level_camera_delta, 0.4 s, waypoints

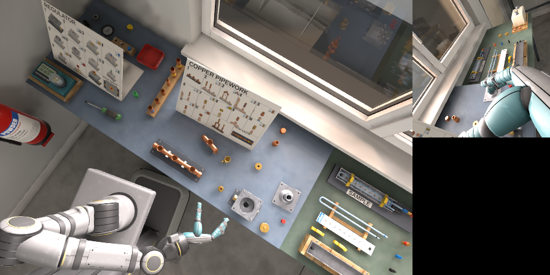R 31 789 -82, 40 33 85, 83 27 -49, 81, tips 13 -10 103, 18 89 104, 3 90 105. Base. Camera 1176, 2 98 19, 100 -2 0

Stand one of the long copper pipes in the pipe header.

R526539691471468497500
